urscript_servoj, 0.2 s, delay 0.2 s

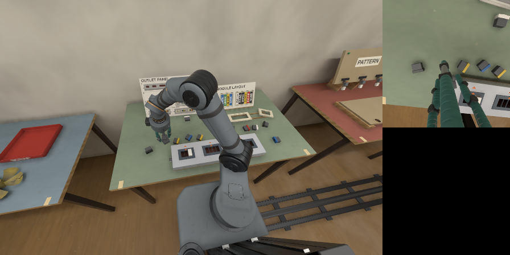R joints 19 -70 30 104 -20 43 -7, 492 249 113, 17 7 -98, 79 -60 10, 53. Torso joints 752. Base. Camera 15 156 760, 62 -11 -78, -17 -99 0
servoj([0.3380, -1.2186, 0.5227, 1.8226, -0.3465, 0.7433, -0.1211])
rq_move(150)
set_torso([0.752])
set_base([0.000, 0.000, 0.0000])

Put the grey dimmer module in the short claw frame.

servoj([0.4829, -1.3816, 0.4114, 2.0458, -0.0559, 0.5206, -0.8547])
rq_move(153)
